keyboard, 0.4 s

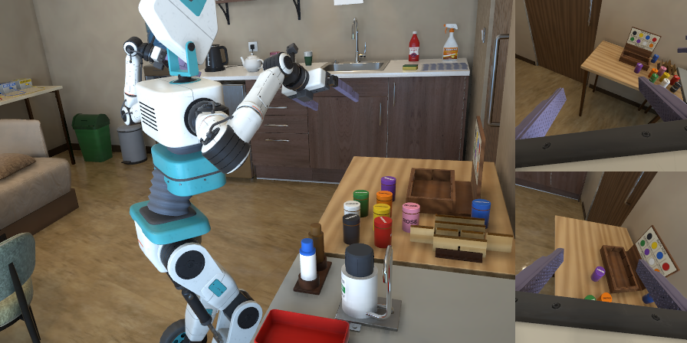R 201 296 1334, 63 52 58, 76 -26 -59, 128. L -260 238 1808, 90 42 -11, 4 -33 -94, 128. Base. Camera 1459, -3 35 94, 100 8 0

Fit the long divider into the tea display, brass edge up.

B 77 -10 -14.1
